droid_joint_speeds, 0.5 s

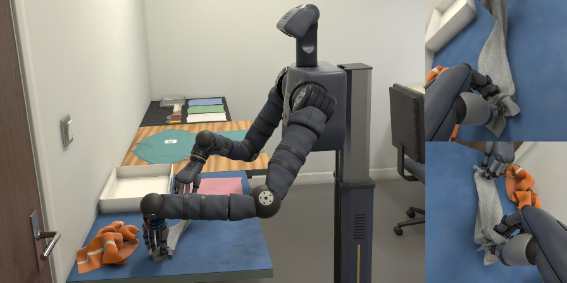R joints 29 13 -48 108 29 -77 6, 464 42 81, 2 3 -100, 64 77 3, 2, tips 15 49 122, 21 65 125, 4 66 125, -12 61 121, -28 63 109. L joints 33 30 -16 66 72 -89 -82, 550 284 18, 0 -2 -100, -11 99 -2, 2, tips 15 -43 124, 21 -62 126, 4 -60 126, -13 -54 121, -28 -56 109. Torso joints 732. Base. Camera 372 1731 748, 0 -97 -26, -100 1 -6

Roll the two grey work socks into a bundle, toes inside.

[0.36, -0.24, -0.14, -0.67, 0.59, 0.52, -0.65, 1.00, 0.000, 0.000, 0.000, 0.000, 0.000, 0.000, 0.000, 0.000, 0.000, 0.000, 0.000, 0.000, 0.000, 0.000, 0.000, 0.00, 0.00, 0.00, 0.01, 0.00, 0.00, 0.00, 1.00, 0.000, 0.000, 0.000, 0.000, 0.000, 0.000, 0.000, 0.000, 0.000, 0.000, 0.000, 0.000, 0.000, 0.000, 0.000, 0.000, 0.000, 0.000, 0.000]
